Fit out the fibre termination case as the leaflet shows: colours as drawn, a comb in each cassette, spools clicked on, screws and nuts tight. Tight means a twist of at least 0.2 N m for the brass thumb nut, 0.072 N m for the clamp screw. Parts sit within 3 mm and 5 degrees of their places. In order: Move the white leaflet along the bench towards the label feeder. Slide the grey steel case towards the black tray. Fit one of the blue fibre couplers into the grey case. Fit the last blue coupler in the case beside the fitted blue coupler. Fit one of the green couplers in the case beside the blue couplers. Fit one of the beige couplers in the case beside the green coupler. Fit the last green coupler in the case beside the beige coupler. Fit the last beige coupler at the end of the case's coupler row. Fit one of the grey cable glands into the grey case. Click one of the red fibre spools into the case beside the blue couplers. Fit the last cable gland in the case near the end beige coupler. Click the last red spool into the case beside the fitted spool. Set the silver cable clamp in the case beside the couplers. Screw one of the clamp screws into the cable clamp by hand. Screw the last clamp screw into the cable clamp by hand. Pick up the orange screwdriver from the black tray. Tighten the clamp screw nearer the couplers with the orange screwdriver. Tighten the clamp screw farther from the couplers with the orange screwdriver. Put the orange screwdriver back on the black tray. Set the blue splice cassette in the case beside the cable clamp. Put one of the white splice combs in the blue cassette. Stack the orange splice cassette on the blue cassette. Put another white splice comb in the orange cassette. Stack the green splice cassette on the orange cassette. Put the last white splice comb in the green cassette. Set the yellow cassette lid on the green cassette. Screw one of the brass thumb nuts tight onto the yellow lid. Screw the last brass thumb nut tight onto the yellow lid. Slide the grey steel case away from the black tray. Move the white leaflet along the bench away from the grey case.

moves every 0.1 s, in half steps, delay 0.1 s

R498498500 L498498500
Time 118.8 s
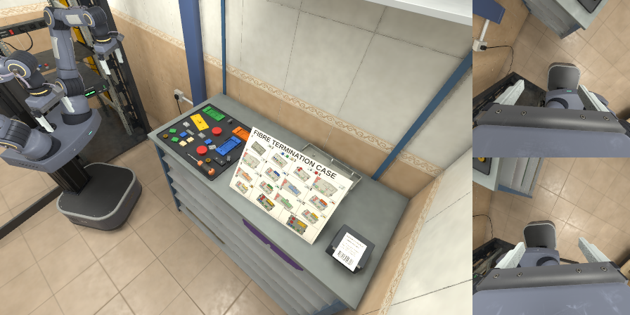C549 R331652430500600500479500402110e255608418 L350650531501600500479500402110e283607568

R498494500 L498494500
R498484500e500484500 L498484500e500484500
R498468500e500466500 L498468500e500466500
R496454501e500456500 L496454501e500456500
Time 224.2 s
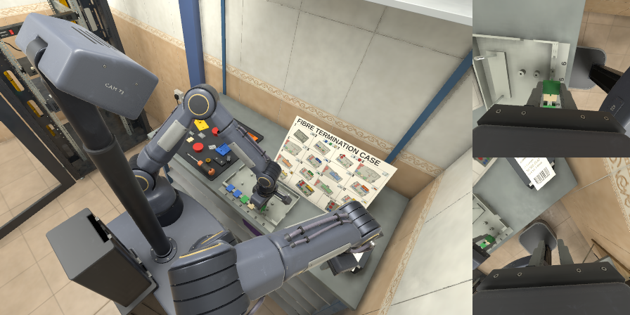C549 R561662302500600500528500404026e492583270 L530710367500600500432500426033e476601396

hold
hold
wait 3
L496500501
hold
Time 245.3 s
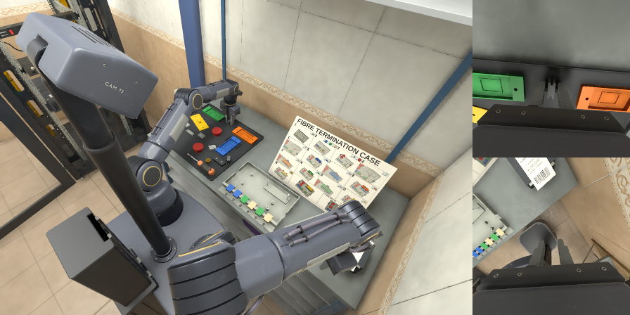C549 R561662302500600500528500404026e492583270 L496719510500600500574500432024e455637447

hold
L499472499
L499444496
L500420486
L503410469
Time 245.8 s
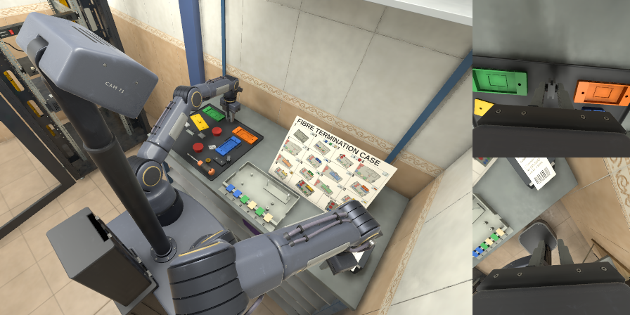C549 R561662302500600500528500404026e492583270 L496711509500600500574500433024e455634447

L508434436
L510468407
L510488390
L509496388
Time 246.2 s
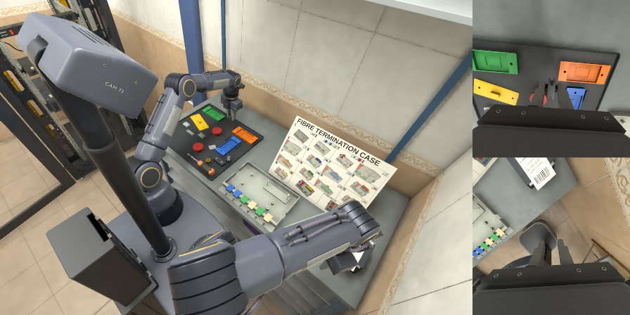C549 R561662302500600500528500404026e492583270 L498700494500600500574500433024e452617439

L510500387
L511500388
L513498384
L511498386
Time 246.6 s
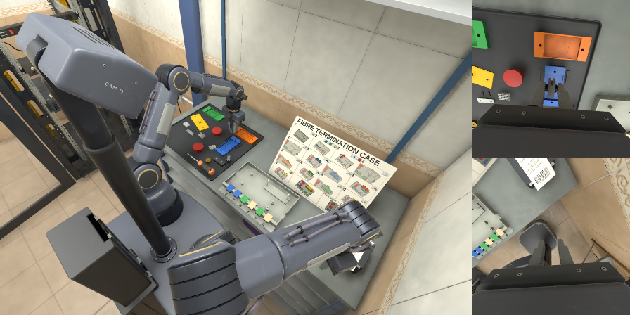C549 R561662302500600500528500404026e492583270 L501700470500600500574500433024e449603429

L511498388
L511498388
L511498388
L511500388
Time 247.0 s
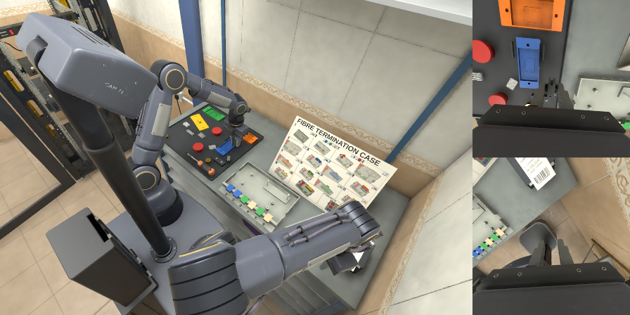C549 R561662302500600500528500404026e492583270 L504700446500600500574500433024e449595419

L510504393
L508510403
L505522431
L503536455
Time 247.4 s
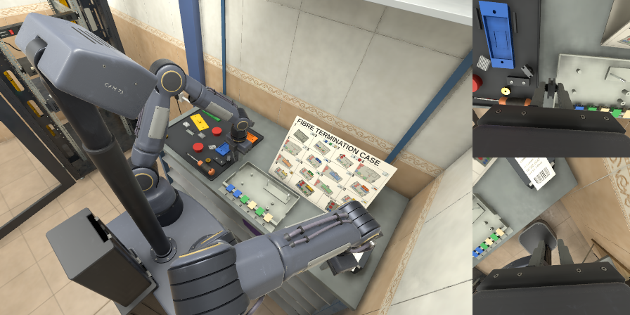C549 R561662302500600500528500404026e492583270 L507702424500600500574500432024e451590410

L500542480500500500500
L499540493
L499524499
hold
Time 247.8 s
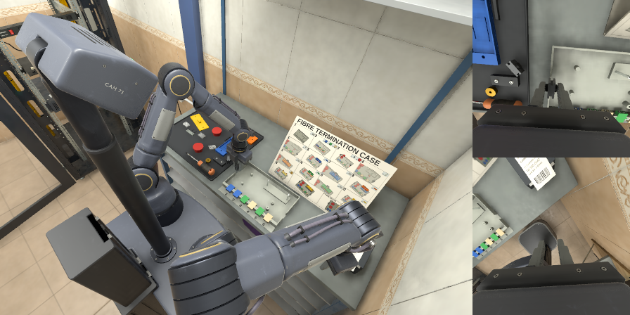C549 R561662302500600500528500404026e492583270 L507710420500600500574500432024e457593409

hold
L497498500
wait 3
L496500501
hold
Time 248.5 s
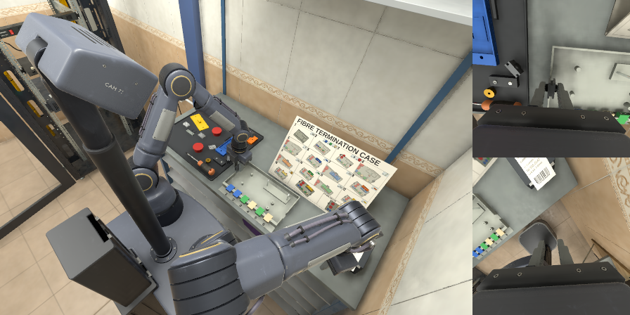C549 R561662302500600500528500404026e492583270 L507711420500600500574500433024e457593409

hold
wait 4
L497500500
L497504500
L496508499
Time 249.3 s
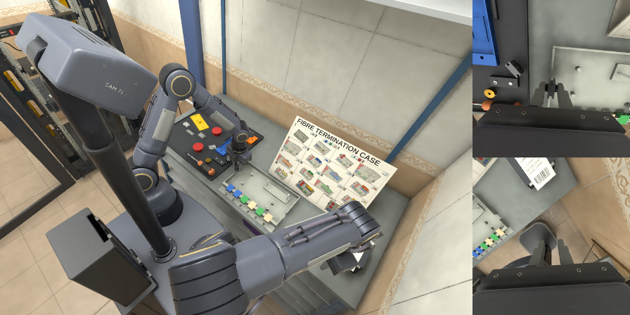C549 R561662302500600500528500404026e492583270 L507711420500600500574500433024e457593409

L496510499500498500500
L497510500
L497508500
L499508499
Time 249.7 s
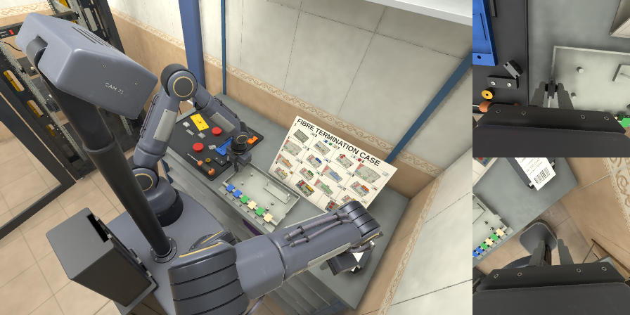C549 R561662302500600500528500404026e492583270 L507713420500600500574500433024e459594410

L499508499
L497508500
L497508500
L499510499
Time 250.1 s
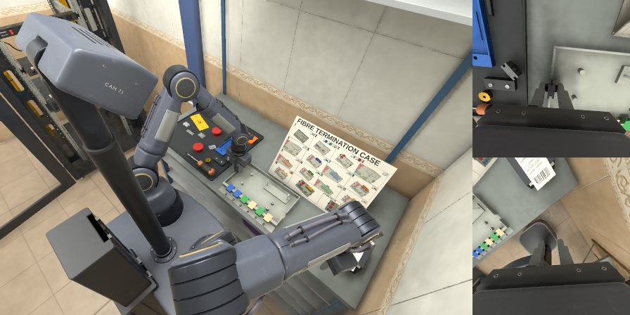C549 R561662302500600500528500404026e492583270 L507715420500600500574500433024e460595410

L499510499
L497508500
L497508500
L497506500e501504507
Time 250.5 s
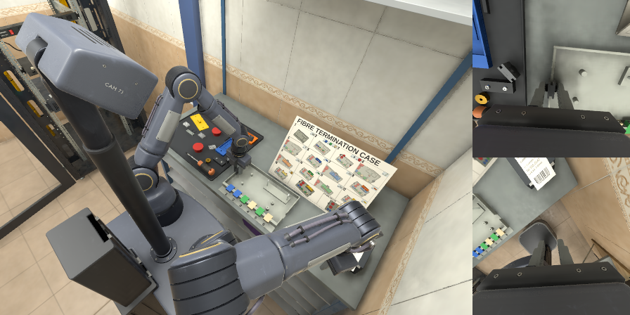C549 R561662302500600500528500404026e492583270 L507718420500600500574500433024e461596411

Le498504507
L499500499
hold
hold
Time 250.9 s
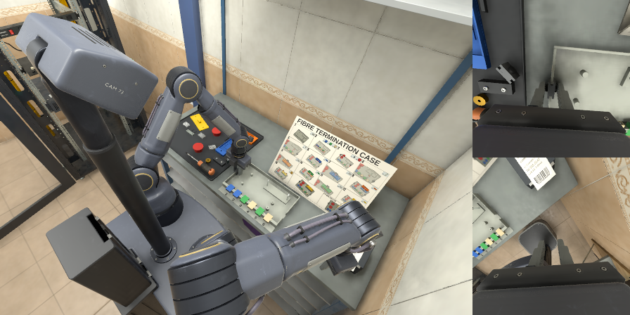C549 R561662302500600500528500404026e492583270 L507719420500600500574500433024e461597412

L497498500500502500510
L497498500500502500509
hold
hold
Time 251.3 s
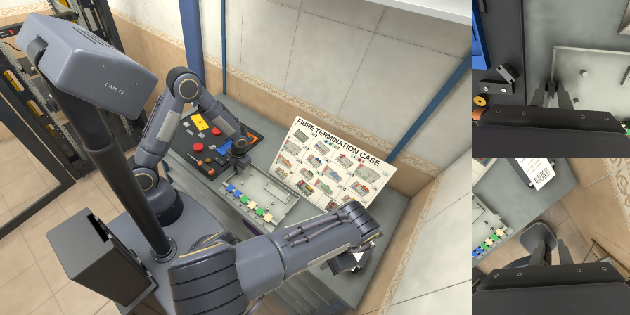C549 R561662302500600500528500404026e492583270 L507718420500600500574500432024e461597412

hold
hold
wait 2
L499476499
L497450500500500500533
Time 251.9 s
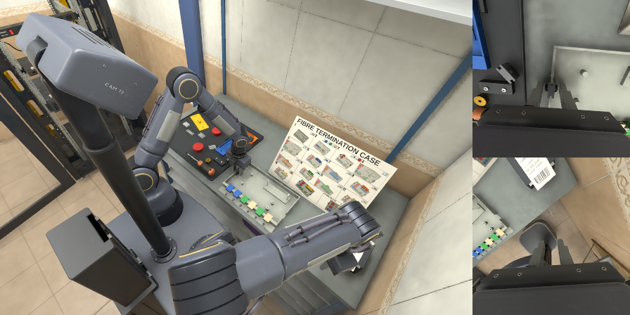C549 R561662302500600500528500404026e492583270 L507718420500600500574500432033e461597412

L487428507
L471424517
L447444535500502500500
L426474550500504500500
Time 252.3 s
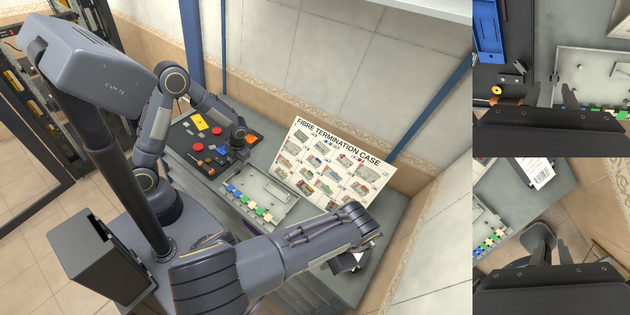C549 R561662302500600500528500404026e492583270 L504705422500600500574500432050e451590410

L416490560500504500500
L412496561500504500500
L410500560500504500500
L413500557500504500500
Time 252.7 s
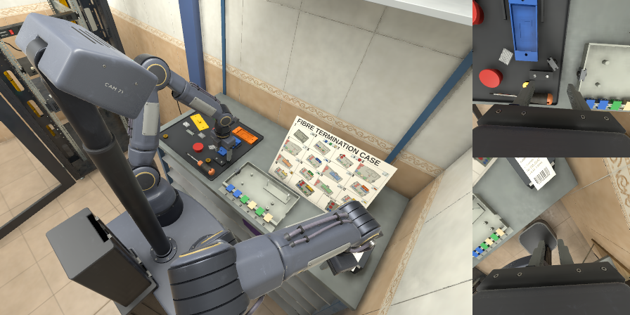C549 R561662302500600500528500404026e492583270 L487702434500600500572500430066e437587412

L414500558500504500500
L419502557500504500500
L431510547
L446520536500502500500
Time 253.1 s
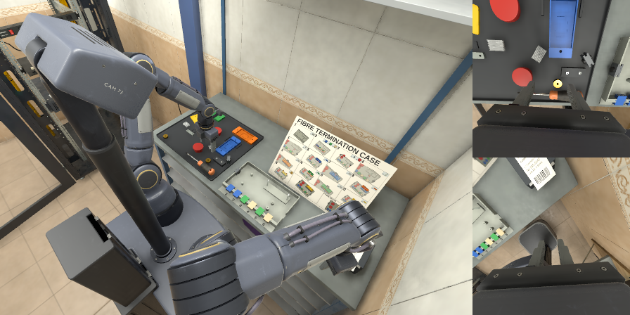C549 R561662302500600500528500404026e492583270 L469702446500600500569499428066e426587414

L469530519
L487532507
L496520501
hold
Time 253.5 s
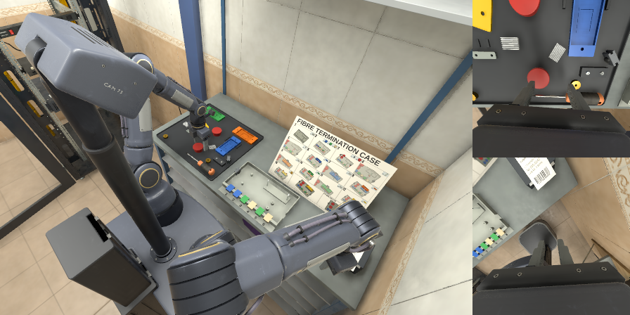C549 R561662302500600500528500404026e492583270 L461708452500600499569499427066e425589418

L499500499
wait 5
L499498499
hold
L500498497
hold
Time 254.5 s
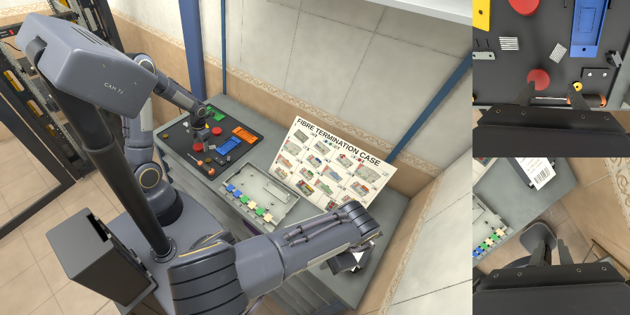C549 R561662302500600500528500404026e492583270 L461709452500600500569500427066e425589419

hold
hold
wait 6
L486490511503504500500
L474484525503506500500
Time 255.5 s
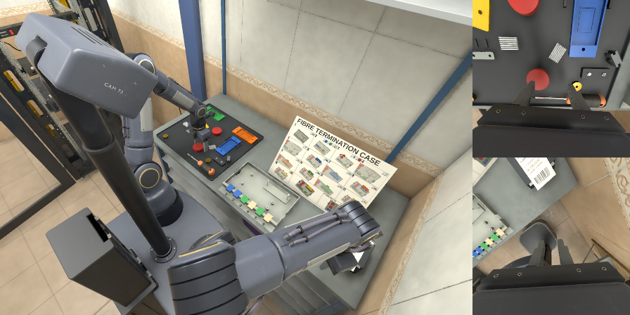C549 R561662302500600500528500404026e492583270 L461709452500600500569500427066e426589418

L473496527500506500500
L479510521500504500500
L487510513
hold
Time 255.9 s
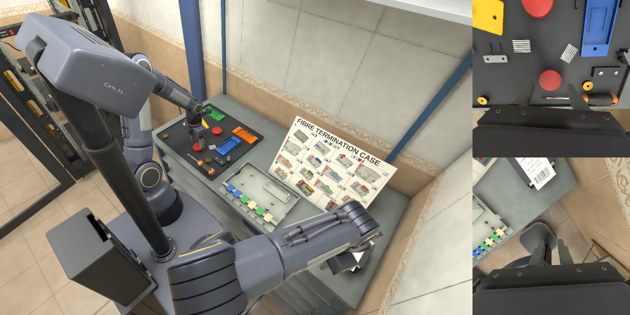C549 R561662302500600500528500404026e492583270 L456708457500600501566500425066e423590419

L499498499
hold
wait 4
L500518497
L501536499497500500500
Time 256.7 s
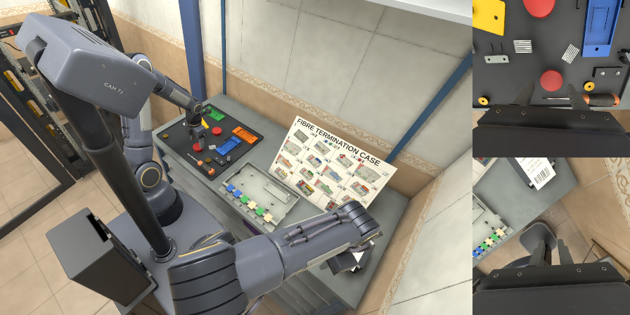C549 R561662302500600500528500404026e492583270 L456708457500600501566501425066e423590420

L500540500
L500530500500500500477
L499516499
hold
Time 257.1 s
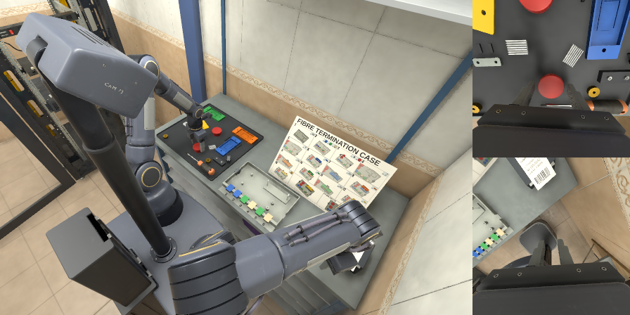C549 R561662302500600500528500404026e492583270 L457715458500600499566500425066e427593424

L499500499501502499500
hold
L499500499500500500500
hold
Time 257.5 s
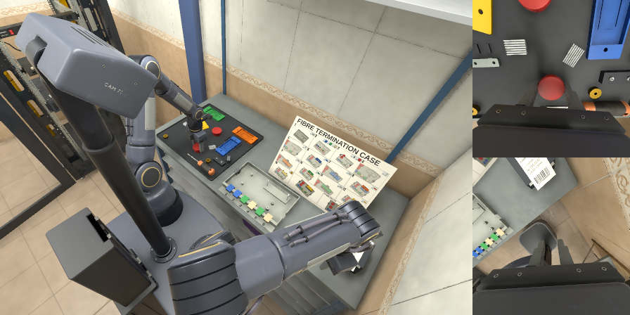C549 R561662302500600500528500404026e492583270 L456717457500600500565500424052e427594425

hold
hold
L499476499
L499450499
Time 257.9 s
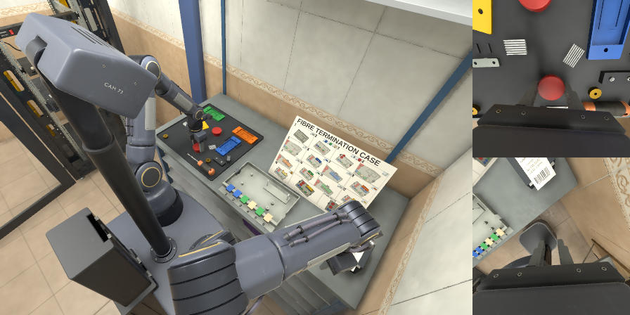C549 R561662302500600500528500404026e492583270 L456717457500600500565500424052e427594425

L503424494
L513416485
L537432464500498500500
L559462443500496500500
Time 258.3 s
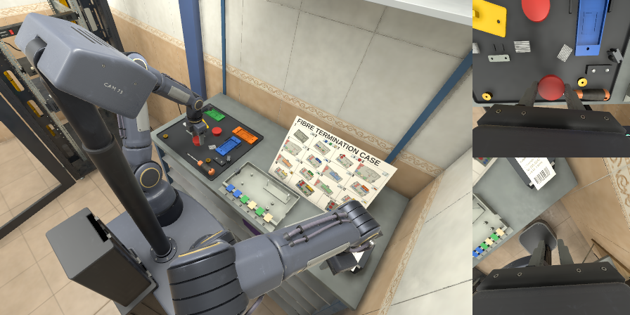C549 R561662302500600500528500404026e492583270 L459701455500600500566500425052e421588416

L570484432500496500500
L572496427500496500500
L573500426500496500500
L575500425500494500500
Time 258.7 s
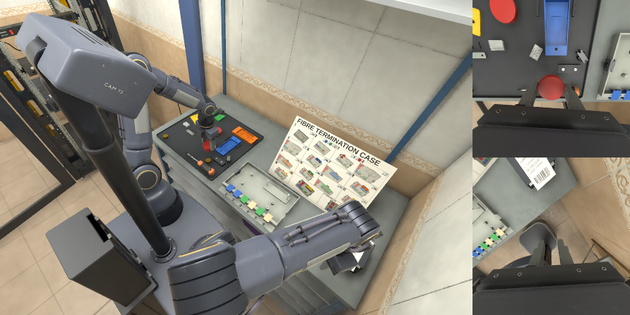C549 R561662302500600500528500404026e492583270 L474698440500600500568501427052e425585412

L573498426
L572498427499496499500
L575500427499496499500
L573500429499496499500
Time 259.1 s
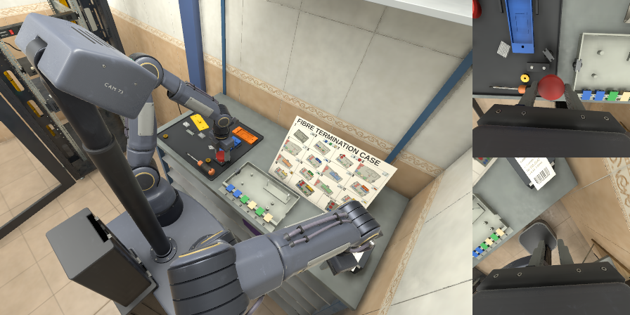C549 R561662302500600500528500404026e492583270 L490698425500600500571500429052e435585409

L570498429500494500500
L570500429
L559512440500496497500
L547526451
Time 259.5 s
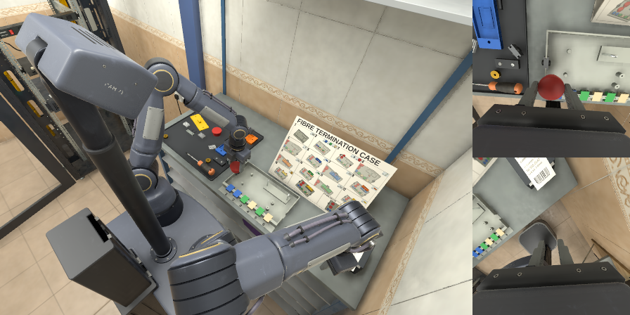C549 R561662302500600500528500404026e492583270 L506698409499600500573501431052e447587405

L529536469
L514542483500500500500
L503544494
L499538499
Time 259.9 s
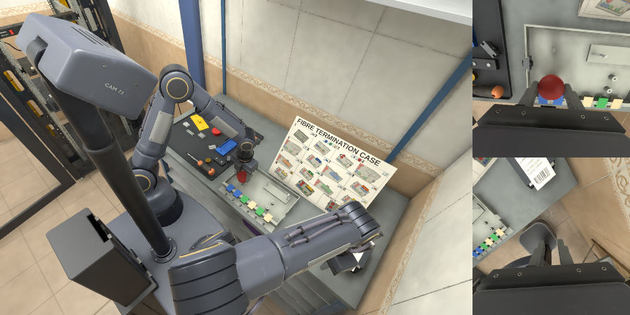C549 R561662302500600500528500404026e492583270 L512707403500600500574500432052e458591403

L496522501
hold
L497498500
hold
hold
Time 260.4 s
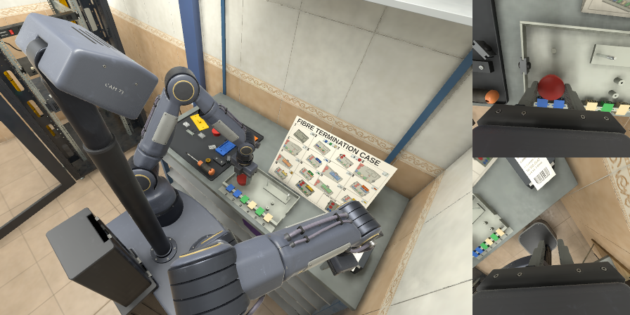C549 R561662302500600500528500404026e492583270 L512711404500600500574500432052e462593403

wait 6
L496498501
hold
hold
hold
L497502500
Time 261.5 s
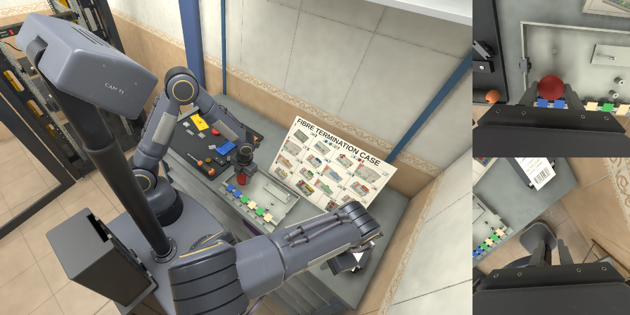C549 R561662302500600500528500404026e492583270 L512711404500600500574500432052e461593403

L499506501500498500500
L499508501
L497508500
L497510500
